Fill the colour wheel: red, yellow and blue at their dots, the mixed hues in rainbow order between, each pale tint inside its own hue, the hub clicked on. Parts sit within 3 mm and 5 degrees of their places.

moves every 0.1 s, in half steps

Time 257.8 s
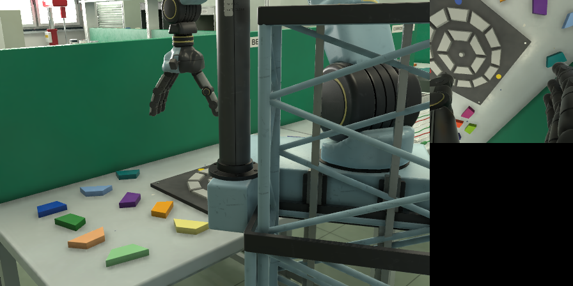C516 R478569568500600500405500530152t500408676i530590678m500590678r470590678e541432499

hold
B500500497
B500500489
B500500477
R504500501 B500500465
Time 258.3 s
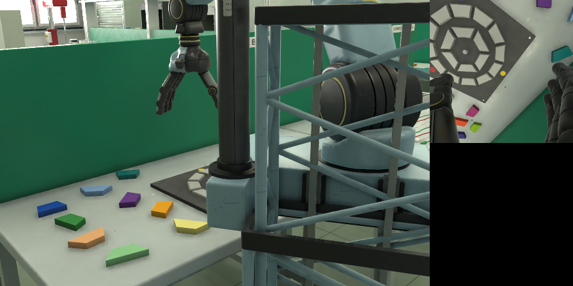C516 R482569571500600500406500533152t500408676i530590678m500590678r470590678e543432500

B500500455
B500500447
R502498501 B500500439
B500500432
B500500428
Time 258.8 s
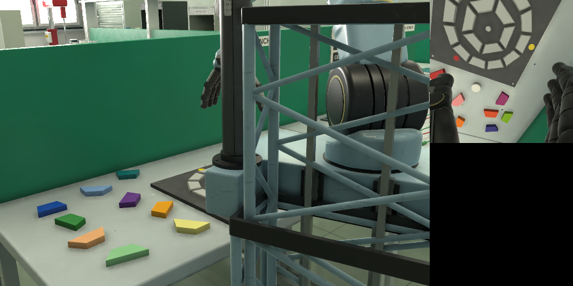C516 R518569585500600500416500554152t500408676i530590678m500590678r470590678e559432501

R503500500 B500500426
B500500425
B500500426
B500500430
B500500435
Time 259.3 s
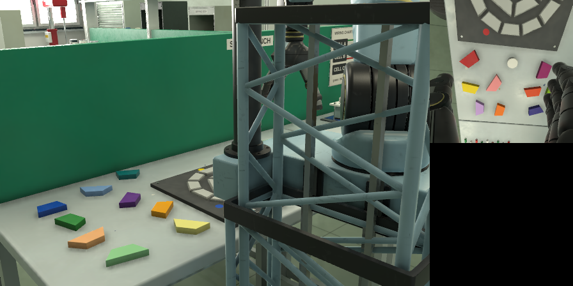C516 R562569590500600500433500574152t500408676i530590678m500590678r470590678e579432498

R498500499 B500500442
B500500450
R497500500 B500500460
B500500470
B500500482
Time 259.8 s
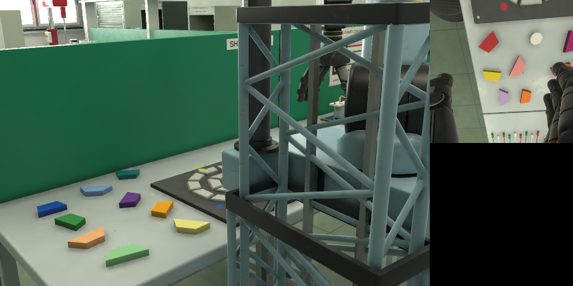C516 R587569588500600500446500584152t500408676i530590678m500590678r470590678e591432494

R498498499 B501500493
R496498499 B507500499
R497500500 B518500501
B530500501
B541500501
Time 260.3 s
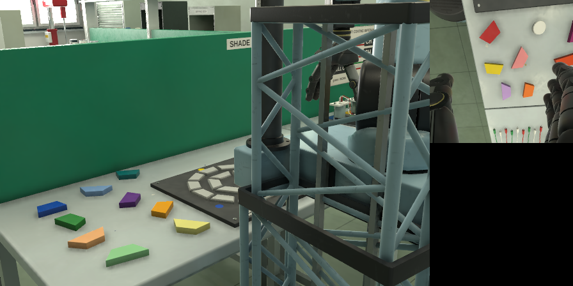C516 R595569592500600500446500584152t500408676i530590678m500590678r470590678e598432497

B550500501
B557500501
B562500500
B566500500
B567500500
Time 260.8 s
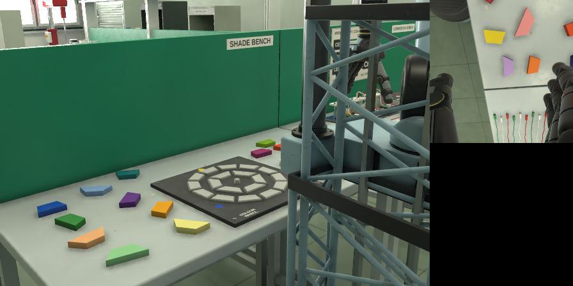C516 R622569610500600500446500584152t500408676i530590678m500590678r470590678e623432514

B565500501
B560500501
B554500500
B546500500
B536500500
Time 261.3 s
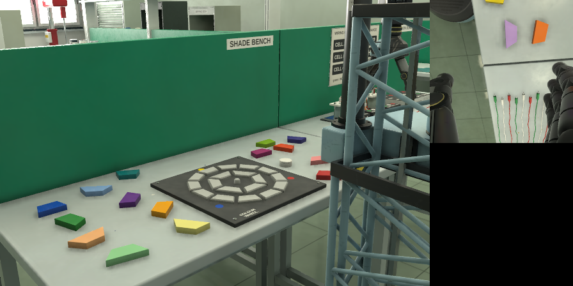C516 R646569626500600500446500584152t500408676i530590678m500590678r470590678e649432531

B524500500
B512500500
B503500502
B500500507
B499500515
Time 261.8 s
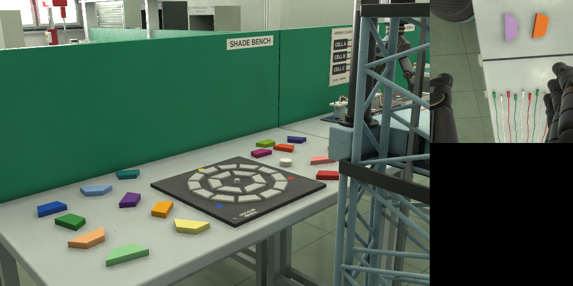C516 R648569629500600500445500583152t500408676i530590678m500590678r470590678e654432535

B499500522
R498500499 B500500529
B500500535
R500500500 B500500541
B500500548
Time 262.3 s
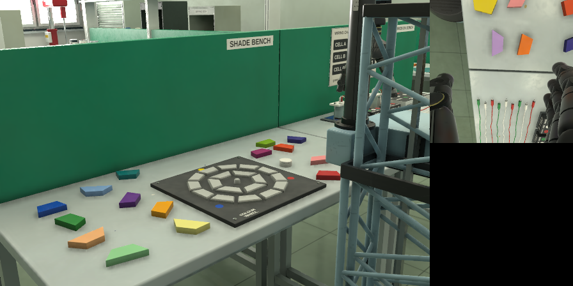C516 R627569631500600500435500576152t500408676i530590678m500590678r470590678e646432538

R497498500 B500500554
B500500558
R498500499 B500500563
B500500567
B500500571
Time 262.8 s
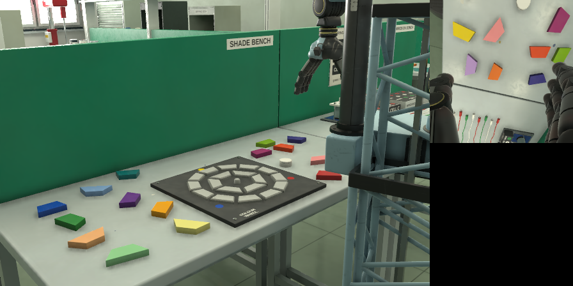C516 R593569628500600500421500561152t500408676i530590678m500590678r470590678e629432542

B500500574
B500500577
B500500579
B500500580
B500500581
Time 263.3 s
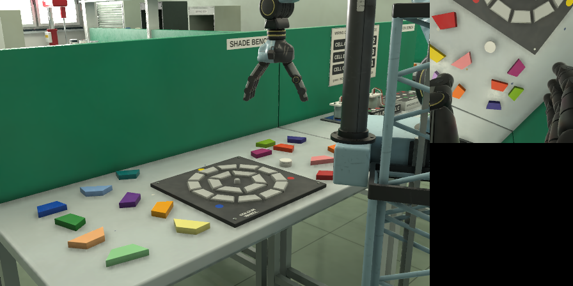C516 R544569611500600500406500533152t500408676i530590678m500590678r470590678e608432541

B500500581
B500500580
B500500579
B500500577
B500500575
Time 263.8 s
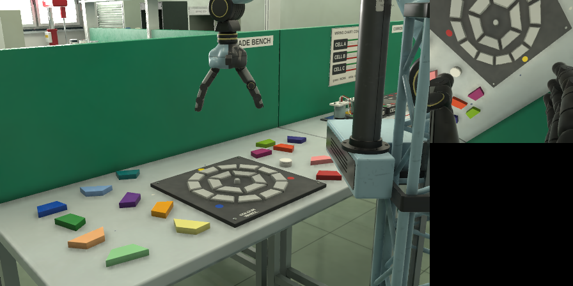C516 R506569583500600500400500504152t500408676i530590678m500590678r470590678e587432534

B500500572
B500500569
B500500564
B500500559
B500500554
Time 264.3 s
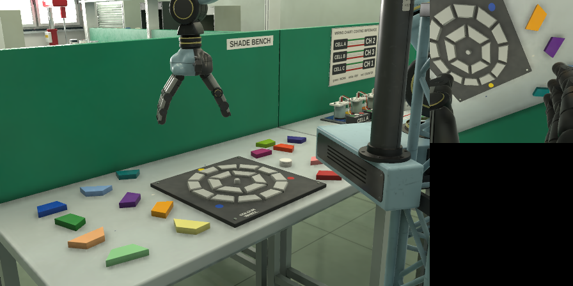C516 R481569551500600500402500480152t500408676i530590678m500590678r470590678e572432523

B500500549
B500500543
B500500537
B500500531
R502500501 B500500524
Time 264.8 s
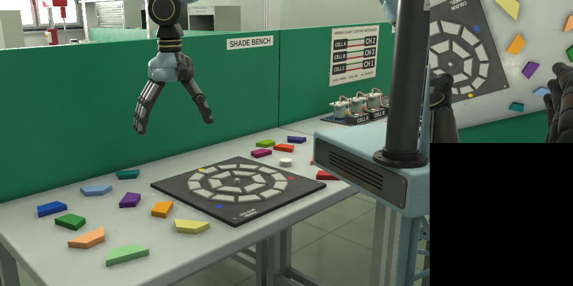C516 R471569531500600500406500466152t500408676i530590678m500590678r470590678e564432515

B500500516
R502498504 B500500509
hold
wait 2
Ri500501499r500501499
Ri500509496r500509496
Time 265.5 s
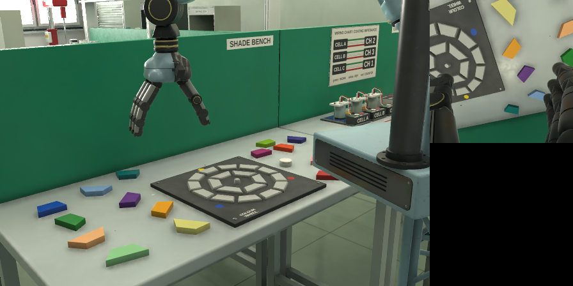C516 R470569527500600500407500464152t500408676i530590678m500590678r470590678e562432513

Ri500517491r500517491
Ri500527485r500527485
Ri500520488r500520488
Ri500516489r500516489
Ri500510492r500510492
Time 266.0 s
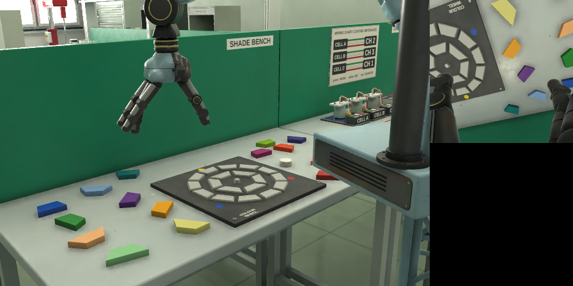C516 R470569528500600500407500464152t500407676i530620661m500590678r470620661e562432513

hold
hold
R481510498500486500500t500503500m500498500
R457522498500470500500t500506500m500494500
R424540498500452500500t500509500m500491500
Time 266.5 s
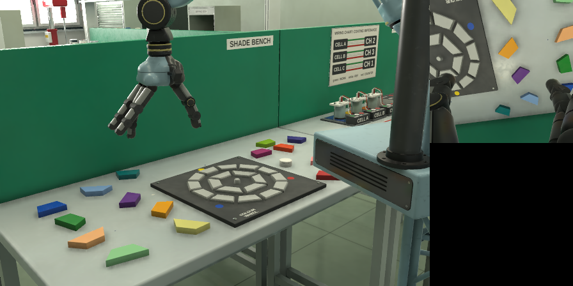C516 R463572527500600500413500450151t500412676i530623659m500586679r470623659e559434515

R402552497499438502500t500510500m500490500
R392558497499432502500t500510499m500490499
R394558498500430503500t500509499m500490499
R395558496500430503500t500507500m500489500
R395556496499430504500t500506500m500489500
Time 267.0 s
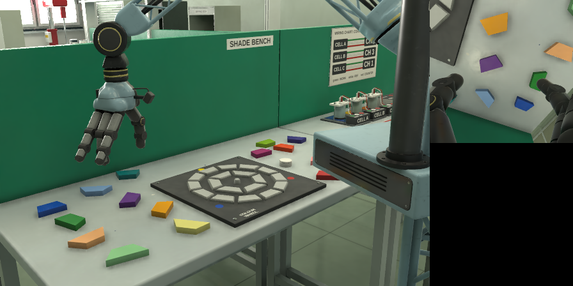C516 R435587526501600499461499408121t500425676i530623659m500569678r470623659e536455527

R395556496498432503500t500506500m500489500
R398554496500434503500t500507500m500489500
R402552497500436503500t500508500m500489500
R405550496499438504500t500508500m500488500
R407550497499440504500t500509500m500488500
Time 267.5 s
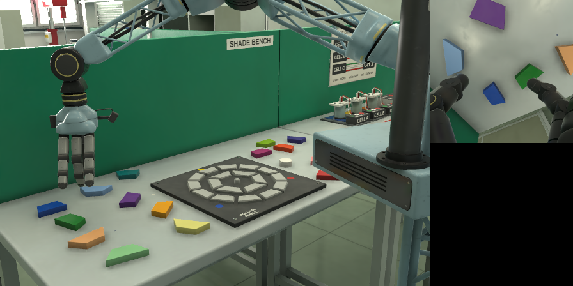C516 R409602525501600497520497402094t500435676i530623659m500552678r470623659e516484532

R411546498500444503500t500509500m500488500e436604472
R418542496500448503500t500509500m500488500e438596456
R425538496500452503500t500509500m500495500
R440532497500462503500t500509500m500495500
R456524499502472501500t500509500
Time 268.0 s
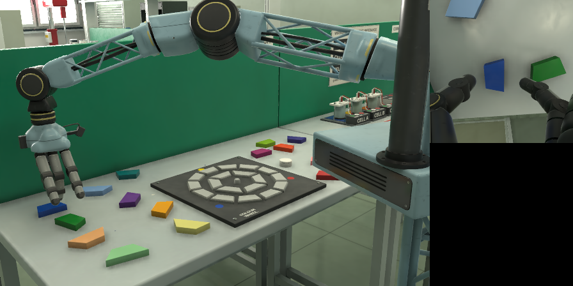C516 R390612525503600497559496420070t500447676i530623659m500540678r470623659e501512523

R476510499503484502500t500510500
R491502498t500511500
R500498500500500503500t500502499i500501499m500495499r500501499
Rt500508498i500498501m500485497r500498501
R500502500t500502500i500502498m500501500r500502498
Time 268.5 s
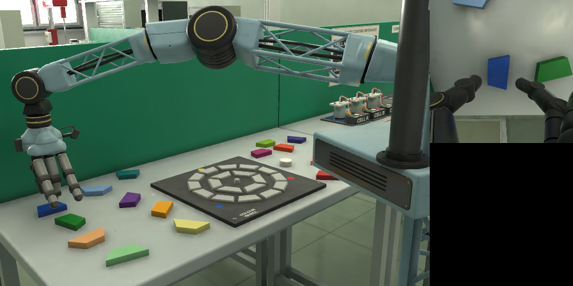C516 R388613524502600498563497422055t500456676i530622660m500534677r470622660e499517520

R495512504500502500500t500503500i500503497m500501500r500503497
R491526506500504500500t500501501i500503497m500508502r500503497
R493534502i500505496r500505496
R497534500t500501500
R500526500i500505496r500505496
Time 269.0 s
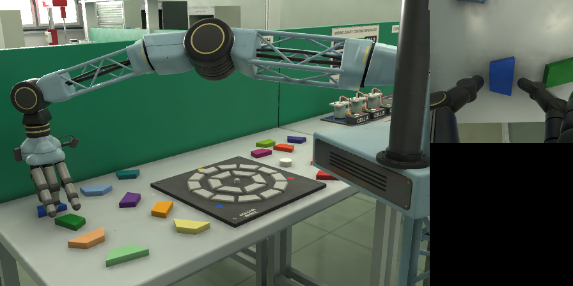C516 R386620525502600498562497421056t500459676i530622659m500538678r470622659e498524519

R503526500i500504496r500504496
R500514500i500502498r500502498
R500504500
hold
hold
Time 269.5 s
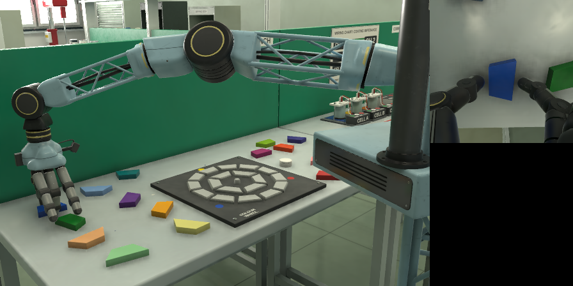C516 R386623525501600498562498421055t500460676i530625657m500538678r470625657e497525519

Rt500508500m500491500
Rt500513500
Rm500491500
Rm500492500
Rm500491499
Rm500490499
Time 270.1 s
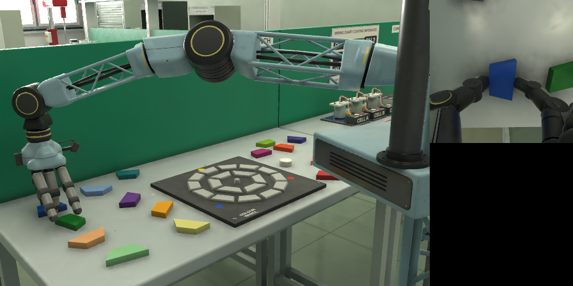C516 R386623525501600498562498421039t500468676i530625657m500530679r470625657e497525519

Rm500488497
Rm500487497
hold
Rm500487496
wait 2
R500486500
R504468501
R524454501500506500500m500496499
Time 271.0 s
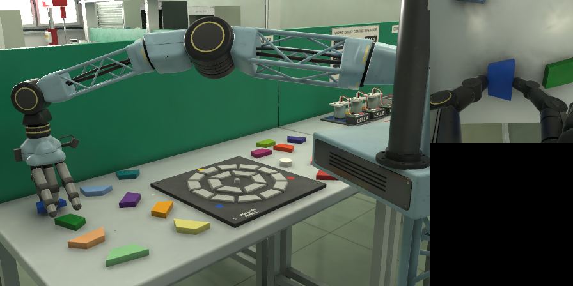C516 R387619525501600498561498421037t500467677i530625657m500527679r470625657e498523519

R546452502500512500500m500494498
R565456504498516499500m500491498
R576468502498518499500m500487496
R580474503498518499500
R590478503498520499500
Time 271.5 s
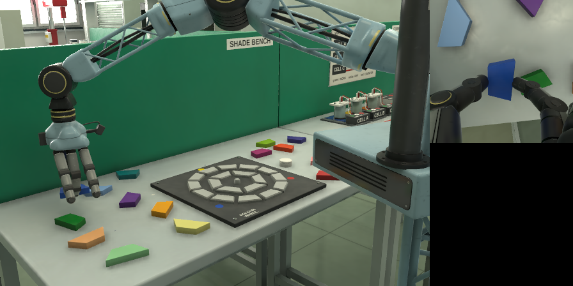C516 R405610526501600498548498412037t500467677i530625657m500527679r470625657e509496529

R604488505498524499500
R615496504498528499500
R625498504498530499500
R634500505498532499500
R641500506500534497500
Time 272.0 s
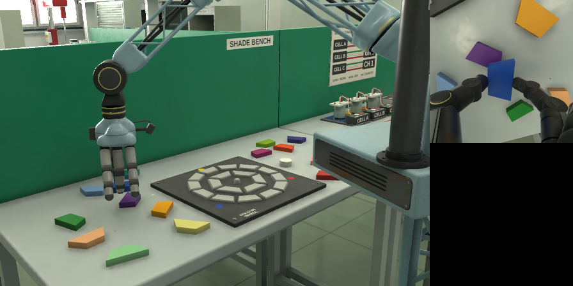C516 R434609527499600498525498403037t500467677i530625657m500527678r470625657e527470535

R644500505498536496500
R642498504497536498500
R642500507500534497500
R644504505500534497500
R642508504500534497500
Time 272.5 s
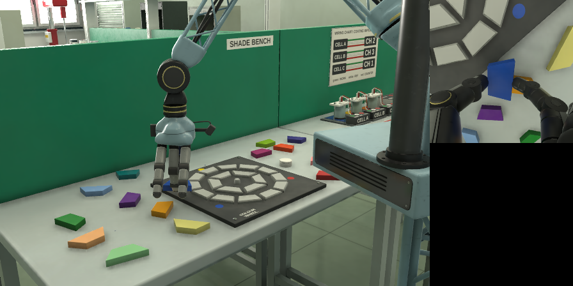C516 R472609528499600498492498400037t500467677i530625657m500527678r470625657e546450532

R636512505500534497500
R624514505498530499500
R595516504498522499500
R563514503500516497500
R533510502
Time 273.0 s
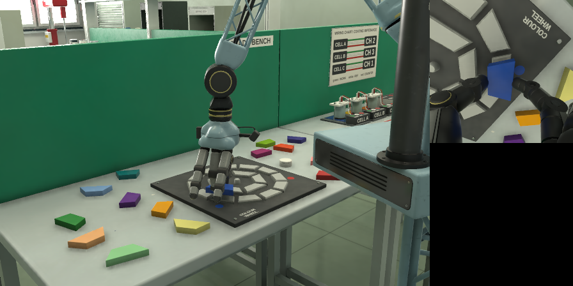C516 R501613530498600498468498405037t500467677i530625657m500527678r470625657e556441528

hold
R502500501
hold
hold
R500506497504502498500
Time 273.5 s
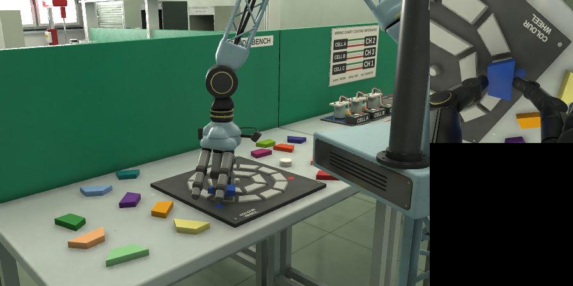C516 R502613530499600498468498405037t500467677i530625657m500527678r470625657e556441528

R499512494508504496500
R498516493
R500518497
R503518502
R502516501
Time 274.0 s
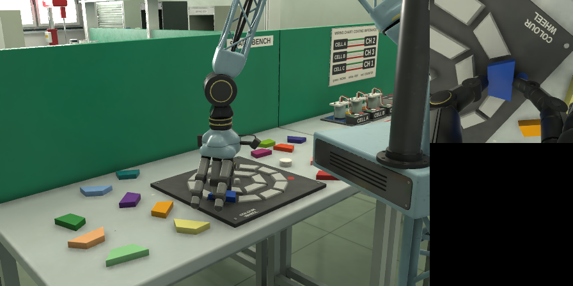C516 R502618529501600501466502406037t500467677i530625657m500527678r470625657e550443525

R498510499
R500504500
hold
hold
Rt500505499m500498500
Rt500502500m500499500
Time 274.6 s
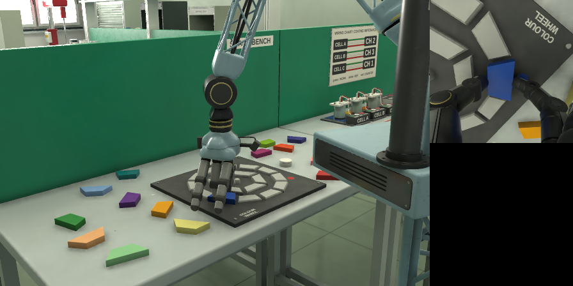C516 R502619529501600502466502406038t500467677i530625657m500527679r470625657e549444525

Rt500499500m500499500
Rm500500499
R500498500t500499500
Rt500499500m500501500
R500496500t500497500m500502500
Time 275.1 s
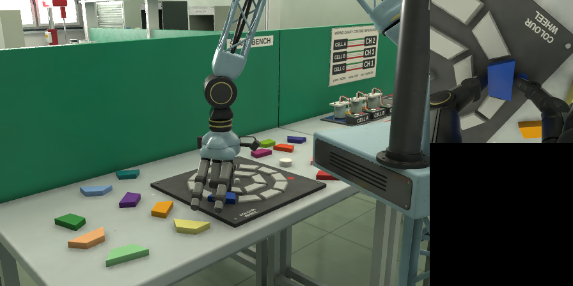C516 R502619529501600502466502406041t500465677i530625657m500529678r470625657e549444525

R500494500t500493499m500508500
R500482500t500492499m500510499
R504470501500502500500t500495499m500507499
R518462509500518500500t500499500
R539462522500538500500t500501500m500501500
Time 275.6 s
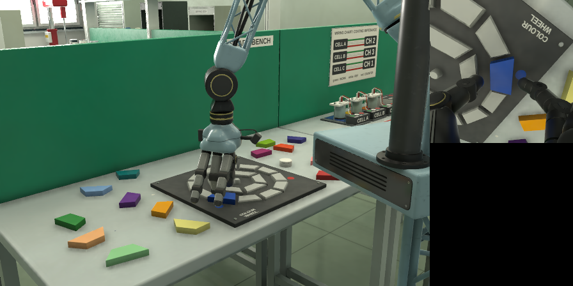C516 R504613530501600502461502408057t500458676i530625657m500538678r470625657e554440523

R564470535499564502500
R585482547499586502500
R598492553497598500500
R599496555497604500500
R602500554500604500500
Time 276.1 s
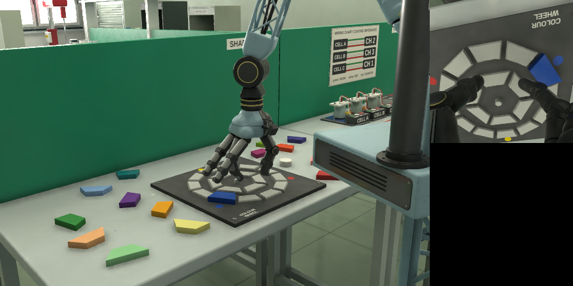C516 R525608542500600500407500463056t500459676i530625657m500539678r470625657e567433523

R602500554500604500500
R602500554500602500500
R602500557500602500500
R600502557500602500500
R598502559501604498500
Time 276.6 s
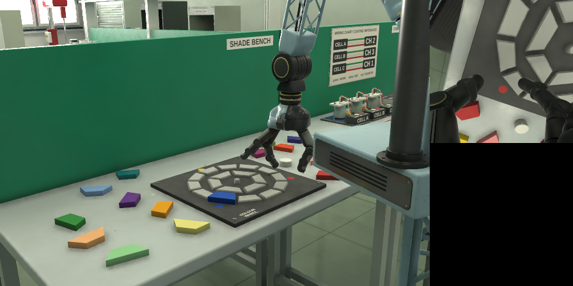C516 R553609557499600500417499556056t500459676i530625657m500539678r470625657e577430527

R600506560501604498500e517504518
R598512559503602500500
R595518554503596500500
R588520543501586498500
R568520529501566498500
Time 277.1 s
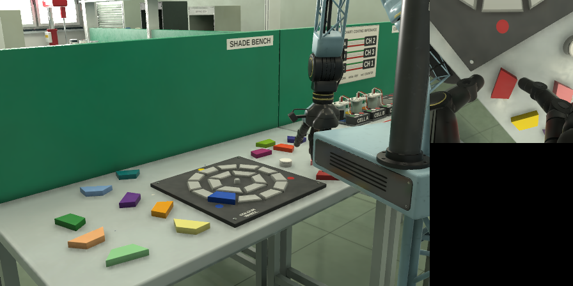C516 R576611570499600501488498599056t500459676i530625657m500539678r470625657e584432536

R544518518502542497500
R521512508502520497500
hold
hold
R500500500500498500500
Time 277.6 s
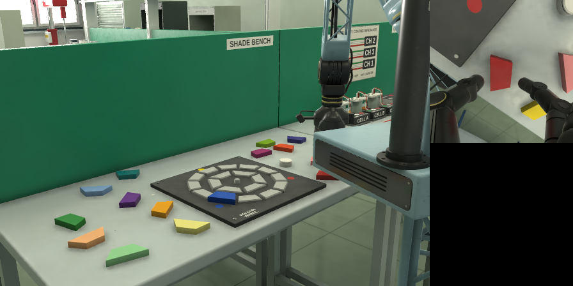C516 R584615574501600502516497599056t500459676i530625657m500539678r470625657e584434539

R500500500
hold
R500502500
R503516500
R506532499
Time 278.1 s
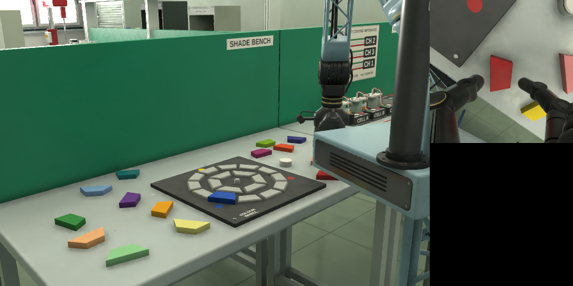C516 R584615574500600502515498599056t500459676i530625657m500539678r470625657e585435541

R506538499
R503530500
R501516498
R500504500
hold
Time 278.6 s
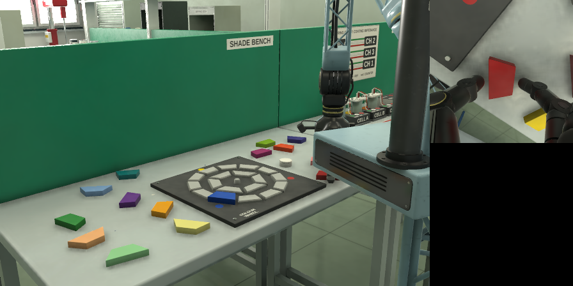C516 R585622573501600502515498599056t500459676i530625657m500539678r470625657e586439549

hold
Rt500509500m500493501
Rt500514499
R500502500t500513499m500492500
Rm500491499
Rm500491499
Rt500504500
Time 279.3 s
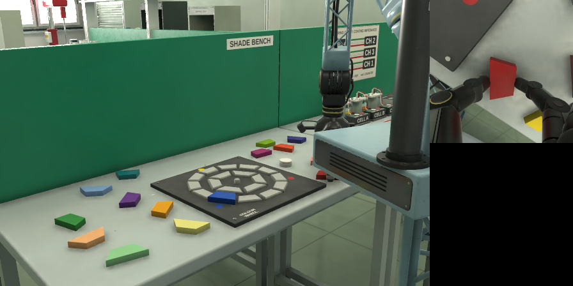C516 R585622573500600502515498599038t500470676i530625657m500531679r470625657e586439549

Rm500491499
Rm500490499
Rm500489498
Rm500487497
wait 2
R500486500
R498468499500498500500
R488454496502484501500
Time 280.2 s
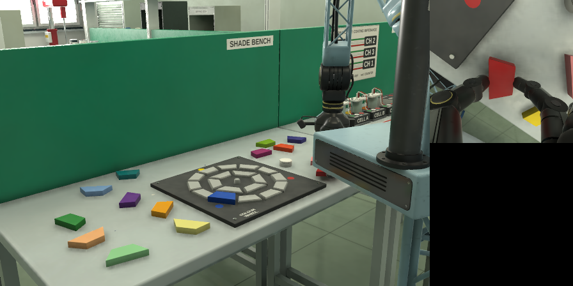C516 R585618573500600502514498599037t500468677i530625657m500529679r470625657e586437545

R476452495500468500500
R458456493500444500500
R443464490500424500500
R437480487501412498500
R434494488500410500500
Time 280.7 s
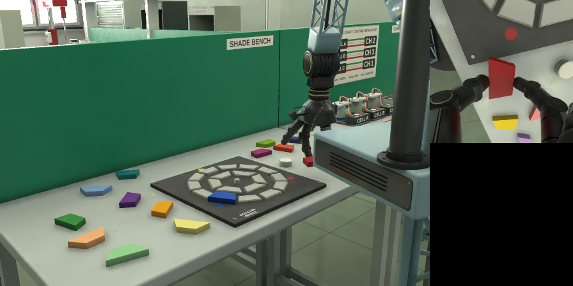C516 R571609571499600503452497588037t500468677i530625657m500529679r470625657e584430532

R431500488500410500500
R434502488500408500500
R432504487499408502500
R434508488499410502500
R437512490500416500500e480516520
